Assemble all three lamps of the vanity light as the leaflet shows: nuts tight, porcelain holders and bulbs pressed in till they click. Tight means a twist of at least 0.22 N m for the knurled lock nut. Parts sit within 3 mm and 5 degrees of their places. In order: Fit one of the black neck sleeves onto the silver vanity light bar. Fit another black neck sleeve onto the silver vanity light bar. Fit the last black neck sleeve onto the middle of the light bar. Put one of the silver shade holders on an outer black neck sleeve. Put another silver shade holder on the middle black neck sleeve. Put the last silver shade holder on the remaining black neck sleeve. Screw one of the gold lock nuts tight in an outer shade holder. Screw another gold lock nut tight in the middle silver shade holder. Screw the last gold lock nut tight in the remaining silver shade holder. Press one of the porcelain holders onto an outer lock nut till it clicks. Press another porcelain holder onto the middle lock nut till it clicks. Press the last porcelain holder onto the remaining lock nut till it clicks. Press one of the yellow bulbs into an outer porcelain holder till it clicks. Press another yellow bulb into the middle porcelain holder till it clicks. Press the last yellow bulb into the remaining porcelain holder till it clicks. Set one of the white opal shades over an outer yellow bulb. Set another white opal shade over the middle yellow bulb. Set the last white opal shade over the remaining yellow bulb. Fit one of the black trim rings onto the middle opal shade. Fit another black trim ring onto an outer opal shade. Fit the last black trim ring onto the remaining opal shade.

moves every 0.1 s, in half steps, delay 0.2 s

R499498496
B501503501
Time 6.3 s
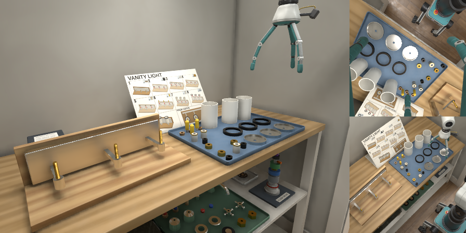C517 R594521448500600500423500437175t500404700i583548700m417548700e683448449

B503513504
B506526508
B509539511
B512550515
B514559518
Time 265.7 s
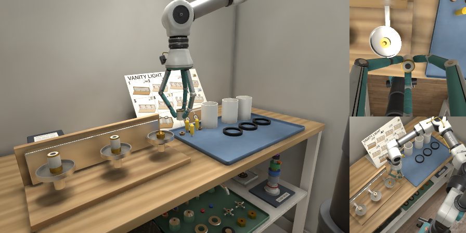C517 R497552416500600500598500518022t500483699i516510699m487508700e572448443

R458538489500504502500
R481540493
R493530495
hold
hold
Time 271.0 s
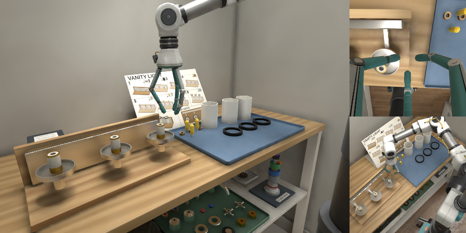C517 R497552435500600500599500515037t500475699i521513699m478512700e580449445

R567534618e564516505
R566546615
R561556607
R552566589
R540570566
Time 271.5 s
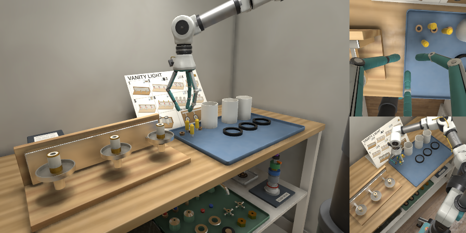C517 R509559458500600500599500515038t500475699i522513700m478512700e591453446

R523564541
R512552520
R505534505
hold
hold
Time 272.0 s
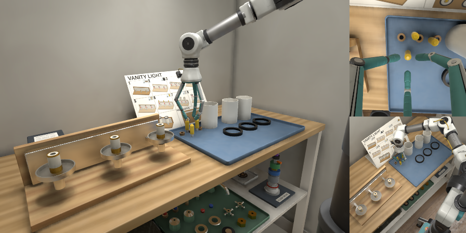C517 R514571467500600500599500515038t500475699i522513700m478512700e592459446

hold
hold
R499514496
R497532496
R497554496
R499564496
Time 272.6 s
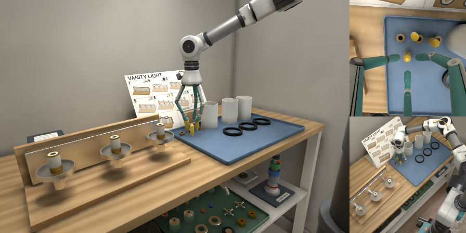C517 R514573467500600501599500515038t500475699i522513700m478512700e591460446

R499562496
R501550496
R499532496500500502500
hold
hold
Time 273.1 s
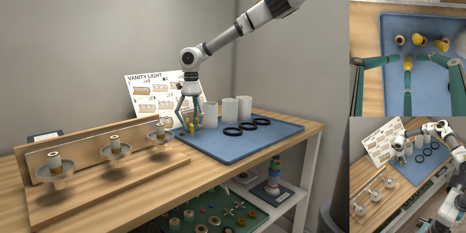C517 R514585467501600500599499515038t500475699i522513700m478512700e588466444

hold
hold
Rt500503500i497498500m503499500
Rt500505500i495497500m505497500
Rt500505500m505497500
Rt500505500i495497500m505497500
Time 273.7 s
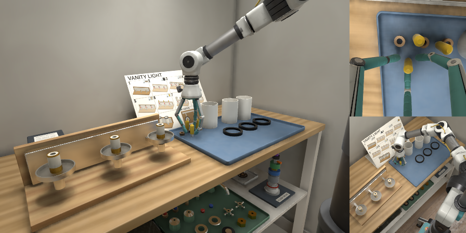C517 R514586467500600500599500515032t500478699i519511700m480511700e588467444

Rt500505500i495497500m505497500
Rt500505500i495497500m505497500
Rt500505500i495497500m505497500
Rt500505500i495497500m505497500
Rt500505500i499499499m501500499
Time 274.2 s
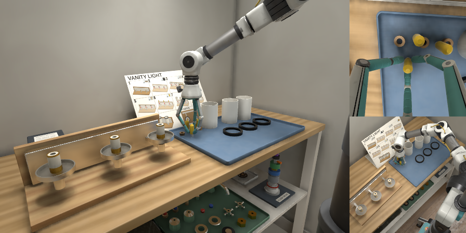C517 R514586467500600500599500515016t500485699i513507700m487507700e588467444

Rt500503498i494496497m506497497
Rt500507497i488493495m512494495
Rt500510496i483490494m516490494
R502494498i484491494m515491494
R501478496i485492494m515492494
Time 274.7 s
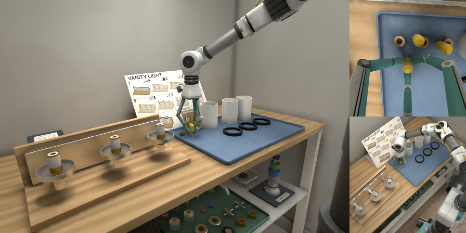C517 R514586467500600500599500515013t500487699i511506700m489506699e588467444

R499454494
R492422487e510458509
R480396475
R464384457
R450382442
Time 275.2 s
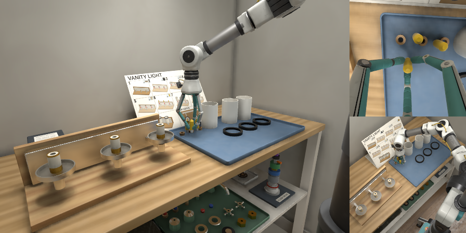C517 R513577466499600500599500515013t500487699i511506700m489506699e590462445

R437390426
R427400415
R419412404
R414422399
R411432395
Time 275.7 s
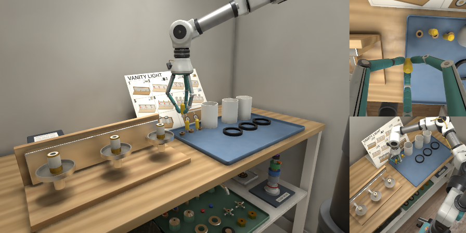C517 R501557453499600501599501515013t500487699i511506700m489506699e585452446

R409440394e416474484
R407448392e409476477
R406454390e402480472
R404460389e403486468
R404462389e400490462
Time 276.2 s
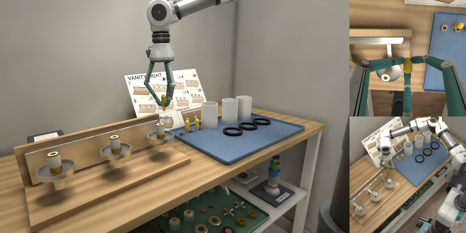C517 R484546433500600500599500515013t500487699i511506700m489506699e568447442

R404468387m515494495e399494456
R404470387500498500500e396492449
R401476385
R401480385
R401484385
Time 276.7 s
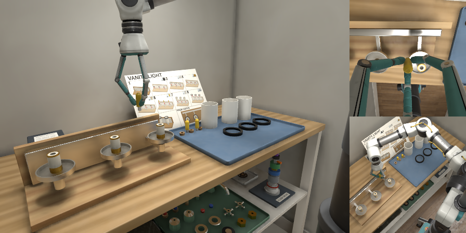C517 R465540412500600500599500515013t500488699i511507700m489506699e548444433

R401488385
R401492385
R401496385
R401502385
R403508385500500502500
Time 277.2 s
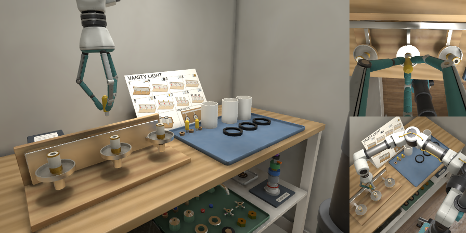C517 R446538391501600500599499516013t500488699i511507700m489506699e528446418

R406518388
R411528395
R427538415
R447548436
R469550461
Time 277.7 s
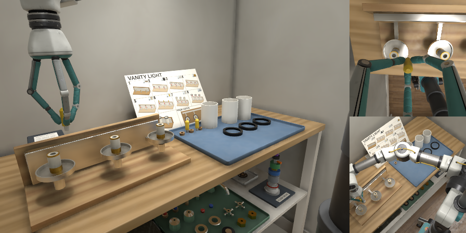C517 R428542370501600500599499516013t500488699i511507700m489506699e511452396

R486548480
R494532491
hold
R502504498
hold
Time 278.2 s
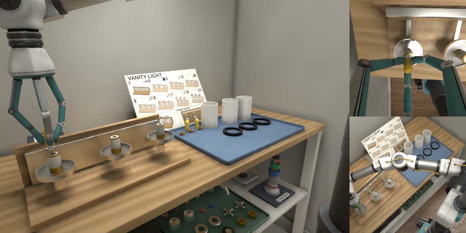C517 R423550366500600500599500516013t500488699i511507700m489506699e508458388

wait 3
R502498498
hold
R504500499
hold
hold
R502498498i484493494m515492495
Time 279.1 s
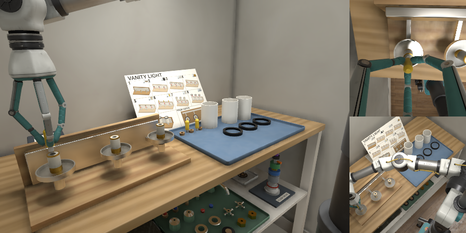C517 R424551366500600500599500516013t500488699i511507700m489506699e508458389

hold
hold
hold
R502502498
R502510498
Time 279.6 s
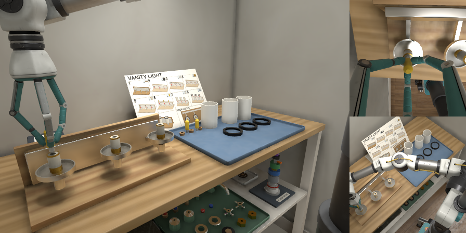C517 R424551366500600500599500516013t500488699i511507700m488506700e508458389

R504518497t500509497i485491494m516493494
hold
R502510498
hold
hold
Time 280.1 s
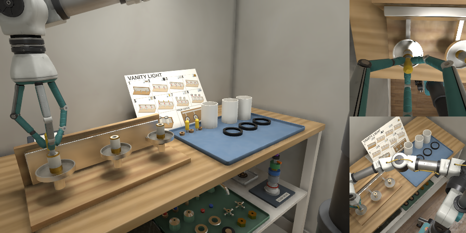C517 R424553366500600500599500516013t500488699i511507700m488506700e508460389

hold
hold
Rt500517493i475486488m526487488
R502502498t500528488i463478479m538480479
R501508496t500530486i460477476m541478476
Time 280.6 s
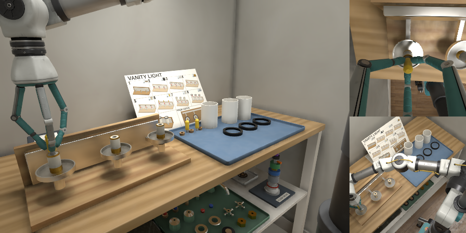C517 R424554366500600500599500516012t500488699i511507700m489506700e508460388

R502514498i460476476
R502518498t500528488i459476476m541478476
R502520498t500527488
R502522498m540478477
R502528498
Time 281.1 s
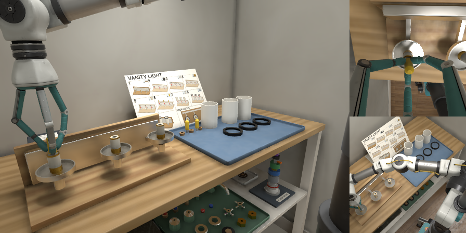C517 R424555366500600500599500515011t500490697i511507699m489506699e508461388

hold
Rt500528487i460476477m540477477
R502514498
R502504498
R502494498
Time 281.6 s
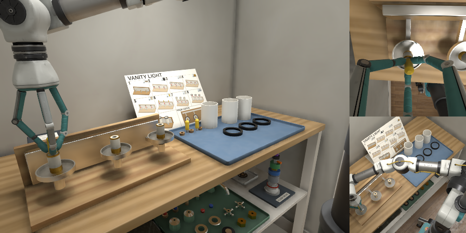C517 R424556366499600500599501515011t500490697i511507699m489506699e508462387

R502488498
R502486498
hold
R501488496500500500500
hold
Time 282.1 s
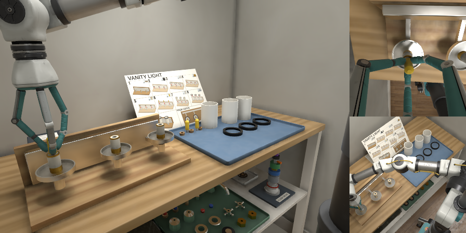C517 R424555366500600500599500516011t500490697i511507699m489506699e508461388

hold
hold
R502490498t500522491i469482484m531482484
R502492498t500507498i489494496m511494496
Rt500499500i501500500m499500500
R502494498t500499500i501500500m499501500
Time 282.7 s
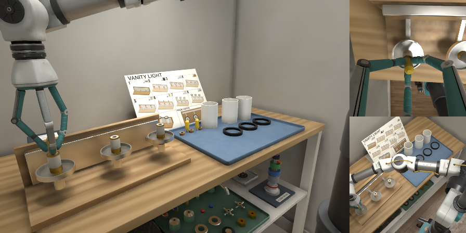C517 R424555366500600500599500516011t500489697i511507699m489506699e508461388

Rt500499499i501501499m499501499
R504494497t500499499i501501499m499501499
R504476497t500494500i506503500m494503500
R502454498t500488501i508504500m493504500
R502432500t500490502i506503500
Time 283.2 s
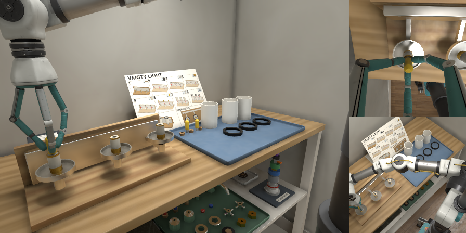C517 R424554366500600500599500516018t500486697i514508699m486508699e508460388

R507422505t500496502
R520426523t500500501
R538438546
R560456577
R578472600
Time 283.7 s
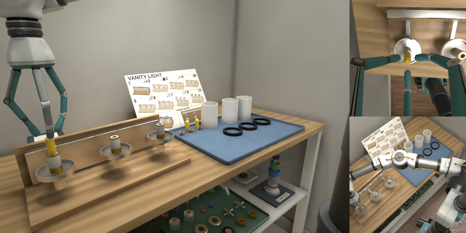C517 R425542368500600500599500516034t500476699i520512699m480512699e510452394

R590486614
R595496620e586482611
R596504622
R595508620
R595514620
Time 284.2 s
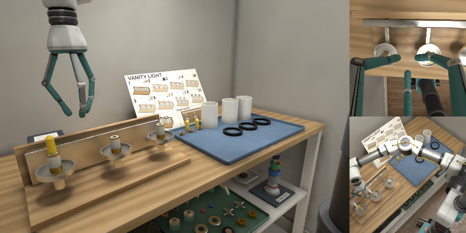C517 R440538387499600500599500516034t500476699i520512699m480512699e526447416

R593516618
R593520620
R593522618
R593524618
R593526618e594506551
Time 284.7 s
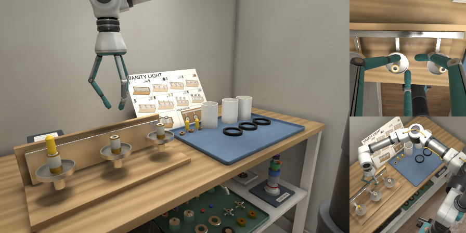C517 R458541411500600500599500516034t500476699i520512699m480512699e545447432

R591528620
R591528618
R591530618
R593534618
R591536618
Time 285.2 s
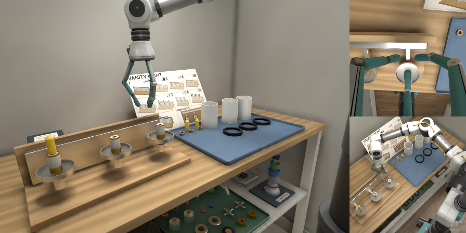C517 R475547435500600500599500516034t500476699i520512699m480512699e563449441

R591538616
R590542614
R590546614
R588550613
R585556609
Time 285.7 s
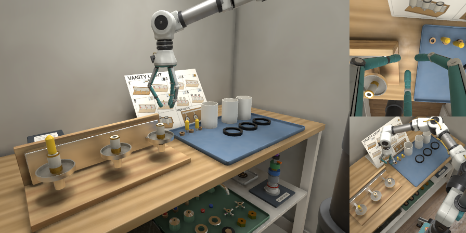C517 R493555458500600500599500516034t500476699i520512699m480512699e578453445

R575562595
R562566579
R541562552
R525552528
R510534509
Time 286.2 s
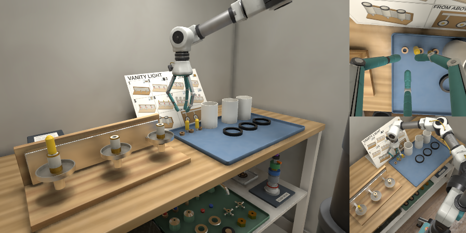C517 R508566477500600499599500516034t500476699i520512699m480512699e584461445

hold
R502504498
hold
hold
hold
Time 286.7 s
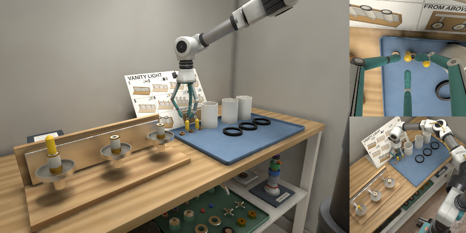C517 R510572480500600500599500516034t500476699i520512699m480512699e584463444

hold
hold
R499496496
hold
R497494496
hold
R499496496
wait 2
R501514496
R501532496
R501554496e479530493
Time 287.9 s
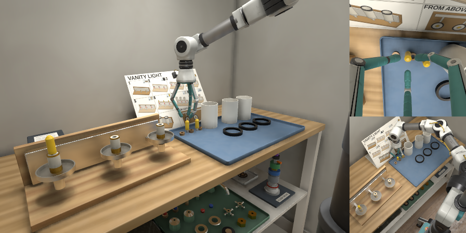C517 R510572480500600500599500516034t500476699i520512699m480512699e584463444

R501566496
R501564496
R502550498
R502532498
hold
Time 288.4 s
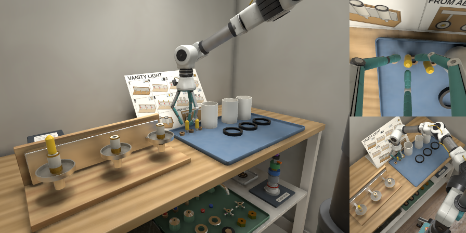C517 R510583480500600500599500515034t500476699i520512699m480512699e580469443

hold
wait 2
Rt500502500i498499500m502499500
Rt500504500i496498500m504498500
Rt500504500
Rt500504500i496498500m504498500
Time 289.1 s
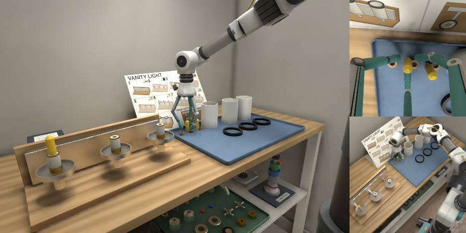C517 R510586480500600500599500516032t500477699i520511699m480511699e580470443

Rt500504500i496498500m504498500
Rt500504500i496498500m504498500
Rt500504500i496497500m504498500
Rt500504500i496497500m504498500
Rt500504500i496497500m504498500
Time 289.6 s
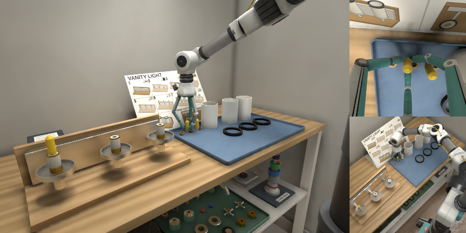C517 R510586480500600500599500516018t500484699i513508699m487508699e580470443

Rt500501499i498499499m502499499
Rt500505498i493496497m507496497
Rt500509497i488493495m512493495
R501494496t500511496i486492494m513492494
R499476494t500510497m513492495
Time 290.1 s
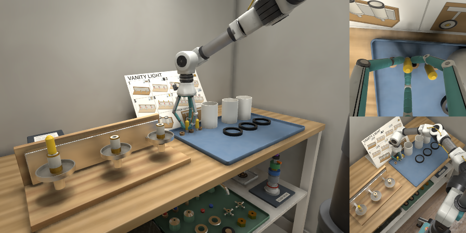C517 R510586480500600500599500516014t500486699i511507699m489507699e580470443

R499452492
R491418483
R482392468500498500500
R469378447
R459378428
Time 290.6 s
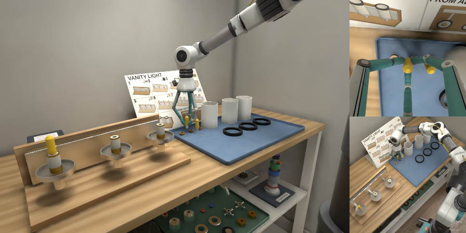C517 R509577478500600500599500516013t500487699i511507699m489507699e582465444

R448388409
R440400397
R432414388
R429424380500498498500e454462494
R426436375e441466490
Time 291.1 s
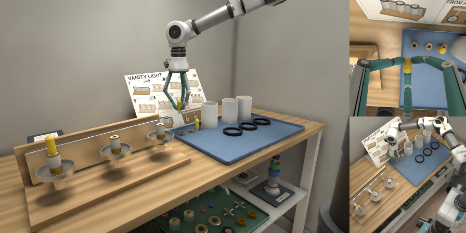C517 R499556462500600501599500516013t500487699i511507699m489506699e582453445

R423444371e437470486
R423454369498498500500e431478485
R421462367498498500500e425480478
R421468367e421488475
R420474365e411492468
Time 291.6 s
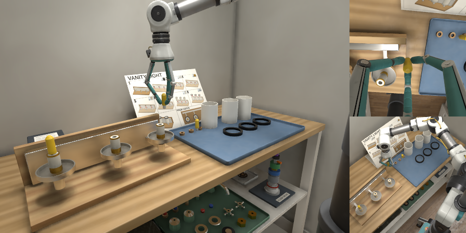C517 R484546438500600500598500517013t500487699i511507699m489506699e569447443

R420480365
R420486363500498500500
R420492363
R420496365
R423504371
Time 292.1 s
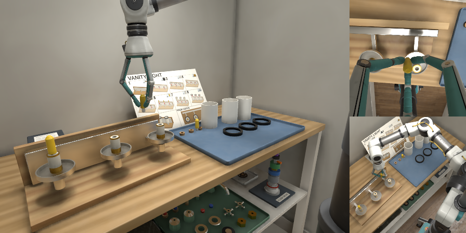C517 R469543413500600500598500518013t500487699i511507699m489506699e551446435

R429510382500498502500
R443518404
R459526428
R476534455
R490538475i487491495m513493495
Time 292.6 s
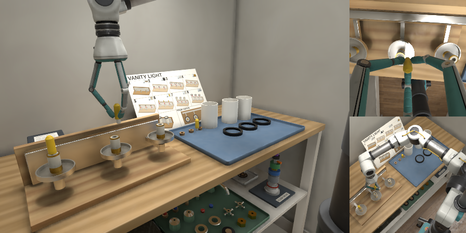C517 R456545392500600500598500519013t500487699i511507699m489506699e535449425

R496530490
hold
hold
hold
hold
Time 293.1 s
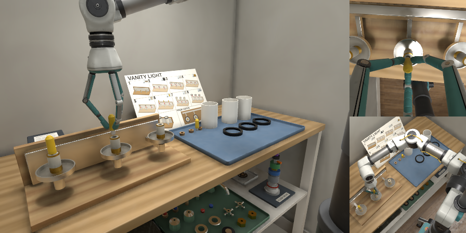C517 R454550390500600500598500519013t500487699i511506699m489507699e533452423

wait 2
R502500498
R504502499
R504504499
R502506500
R502510498
R500514498
R501512496
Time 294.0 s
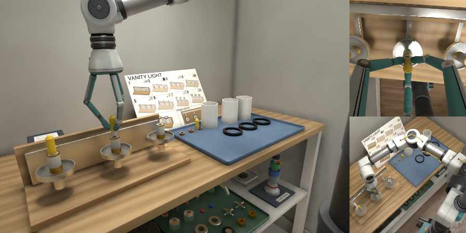C517 R454552390500600500598500519013t500487699i511506699m489507699e533453423

R501508496
hold
hold
hold
hold
